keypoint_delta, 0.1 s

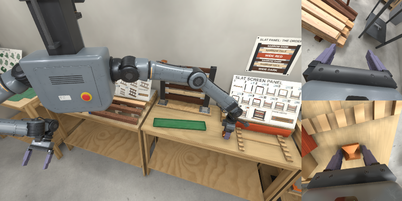R 492 825 724, 0 100 0, -34 0 -94, 60. L -624 709 447, -19 59 -79, -97 -22 8, 94. Base. Camera 840, -2 58 81, 100 4 0

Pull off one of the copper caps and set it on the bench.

R500500500502500506498500495 L500500500 B500500500
